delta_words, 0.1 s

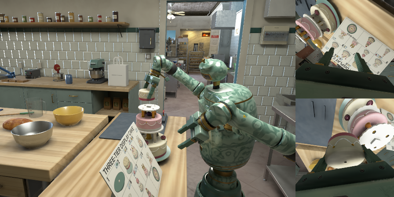R -5 296 1205, -36 92 -13, 34 0 -94, 95. L 140 366 763, -58 69 42, -10 46 -88, 65. Base. Camera 637, 0 26 97, 100 -1 0

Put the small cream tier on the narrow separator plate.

R right 6 up 25 near 48 tipaway 0 close 10 L right 0 tipaway 0 close 1 B500500500
